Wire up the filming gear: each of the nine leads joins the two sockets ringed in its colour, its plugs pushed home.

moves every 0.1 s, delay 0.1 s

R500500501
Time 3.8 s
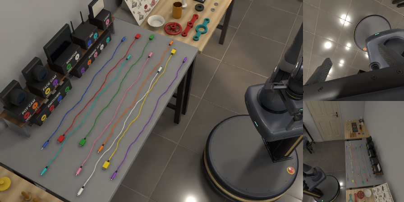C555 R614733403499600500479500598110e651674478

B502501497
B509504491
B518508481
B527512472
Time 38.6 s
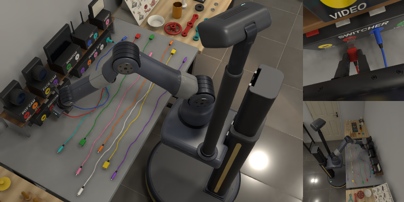C555 R389817459456587523546499589020e478711447

hold
hold
R499498501
R497498502
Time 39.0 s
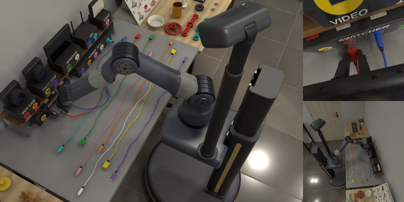C555 R388818460456587523546500589020e478712447

R496499503
R494499503
R493498504
R491498505
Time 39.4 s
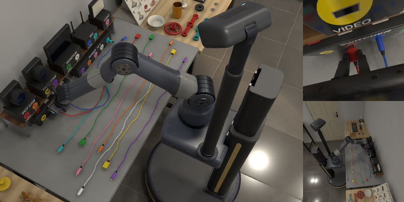C555 R386817461457587523547499589020e477713448

R489498506
R488497506
R490497505
R491497504
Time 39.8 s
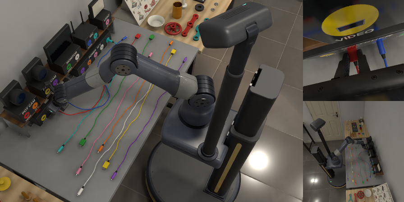C555 R385817462458588523546499589020e476715449

R496498502500500504500
R500499499
R501499499
hold
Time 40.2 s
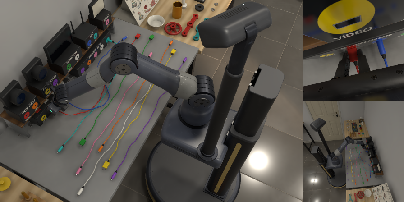C555 R384818462456587523546500589020e476714448

R501499500
hold
R501499500500500500510
R501499500500500500508
hold
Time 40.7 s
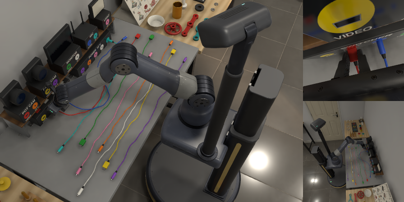C555 R384817462456587523546500589025e476714448

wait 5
R501499501
hold
hold
hold
R506489498
R513480497
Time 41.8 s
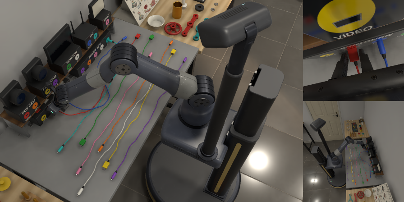C555 R384818462456587523546500589028e476714448

R524475504500502500500
R535476514500505500492
R541483524500511500500
R544491531500516500500
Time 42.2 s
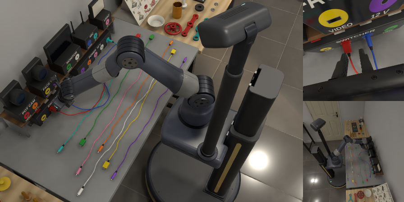C555 R394808464456586525549500587026e485704449

R544497535500518499500
R543499536500518499500
R543500537500518500500
R543501538500519500500
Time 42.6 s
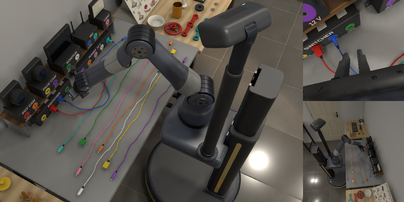C555 R413806478464587535570500572020e493696453

R542501537500519500500
R542501537500518500500
R542501537500518499500
R543500537500519499500
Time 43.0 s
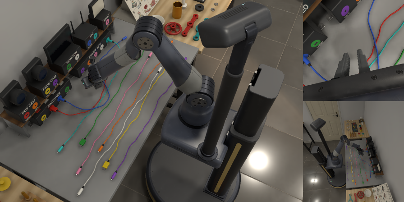C555 R429807493473587542585501553020e499691459

R542501536500518500500
R541501536501518500500
R542501537501519499500
R542501537500518499500
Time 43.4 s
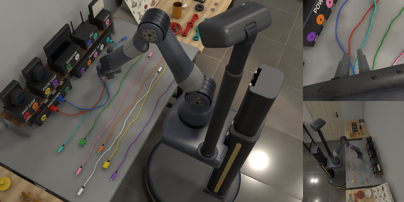C555 R447808509486587548596501528020e504689466

R542501537500518500500
R542501536500518500500
R541501536500518500500
R541501536501518500500
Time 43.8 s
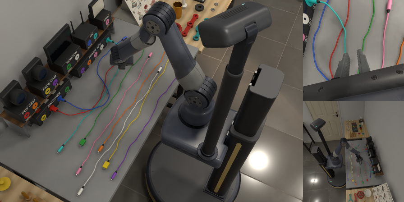C555 R466808525500587550600500500020e509688474

R541501536501518499500
R542501536500518499500
R541501536500515500500
R539503534500512500500
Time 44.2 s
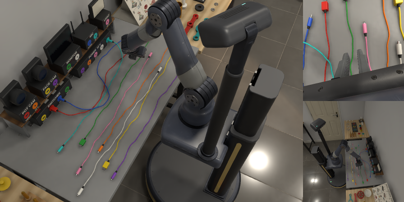C555 R486809543515587547595500470020e513689483

R530507526501507500500
R520511517501503500500
R511508508
hold
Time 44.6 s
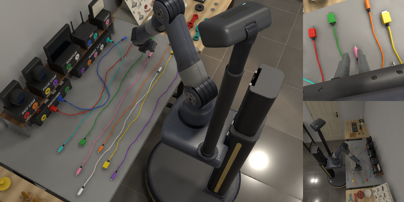C555 R499812554520587545591500458020e517692491

hold
hold
R500500500
hold
R500505500
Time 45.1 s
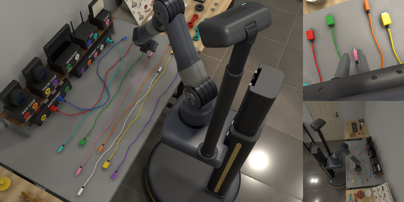C555 R500813555521587546591500458020e517692492

R500515499
R499521499
R500519499500501500500
R500515499
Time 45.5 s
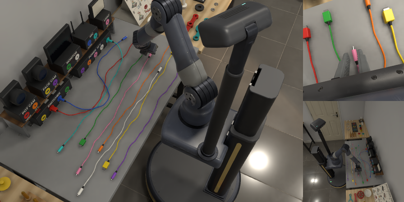C555 R500818555521587546591500458020e514695495

R501510499500500500500
R501505500
R501502500
hold
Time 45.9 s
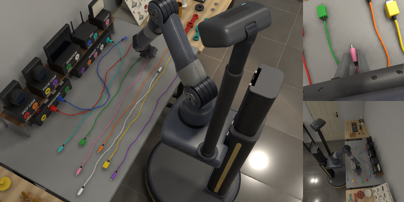C555 R500824555521587545591500458020e512698497

R500500500500500500480
hold
hold
hold
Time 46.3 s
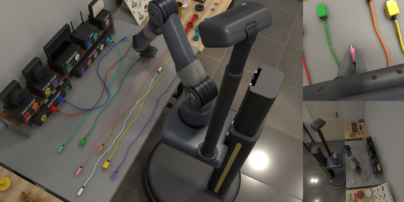C555 R500824555521587545591500458012e512699497

hold
hold
R500488500
R499475499500499500500
R494468497500493500500
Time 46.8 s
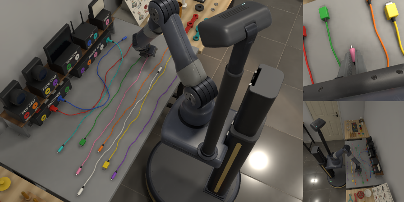C555 R499822555521587546591500458011e513697496

R487467496500487500500
R482472495500483500500
R478480494500482500500
R476486493500481501500
